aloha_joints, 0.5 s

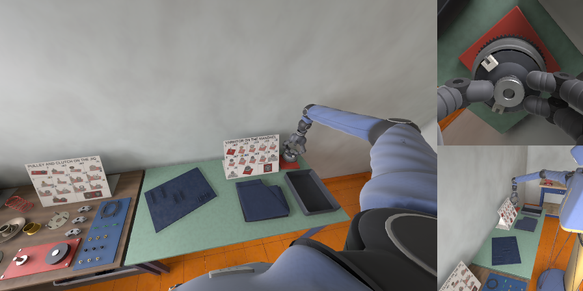R joints 66 64 -85 58 -71 -1 50, 727 -808 905, -1 -1 -100, 83 56 -1, 33, tips 0 -29 158, 15 27 160, -15 26 160. Torso joints 914. Base. Camera 135 -35 1734, 69 -21 -69, -29 -96 -1
[1.160, 1.111, -1.481, 1.015, -1.243, -0.021, 0.873, 0.22, 0.000, -0.029, 0.158, 0.015, 0.027, 0.160, -0.015, 0.026, 0.160, 0.914, 0.000, 0.000, 0.000]

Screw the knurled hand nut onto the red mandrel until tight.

[1.268, 1.114, -1.678, 1.039, -1.182, 0.058, -0.080, 0.21, 0.000, -0.028, 0.158, 0.015, 0.026, 0.160, -0.015, 0.026, 0.160, 0.914, 0.000, 0.000, 0.000]
